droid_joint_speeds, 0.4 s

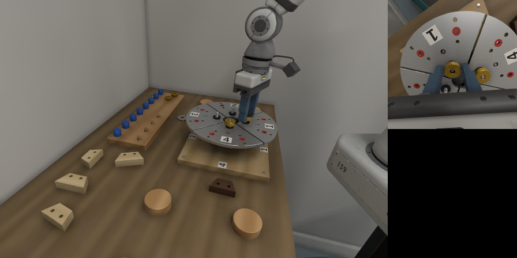R joints 32 15 134 1 31 -168, 370 -193 118, 0 1 -100, 70 71 0, 35. Torso joints 554. Base. Camera 575 338 388, -10 -86 -51, -99 9 6

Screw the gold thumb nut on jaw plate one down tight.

[0.00, 0.00, 0.00, 0.00, 0.00, 0.22, 1.00, 0.000, 0.000, 0.000, 0.000]
